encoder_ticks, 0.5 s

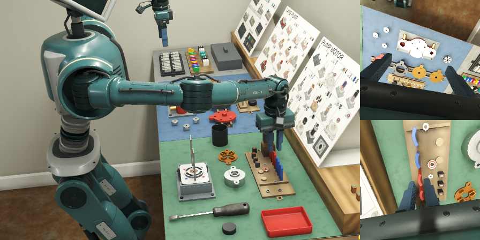R joints 91 28 -107 60 100 -76 -62, 593 -227 80, 0 1 -100, -100 -5 0, 18. L joints 0 116 18 120 -59 91 -146, 327 349 302, 0 0 -100, 0 100 0, 110. Torso joints 428. Base. Camera 153 -1460 845, 10 89 -45, 98 -15 -8
3089,2372,830,2735,3182,1178,1342,18,2046,3372,2250,3412,1380,3080,390,110,428,0,0,2048

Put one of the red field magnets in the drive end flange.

3071,2361,804,2720,3191,1214,1332,18,2046,3372,2250,3413,1380,3080,391,110,428,0,0,2048
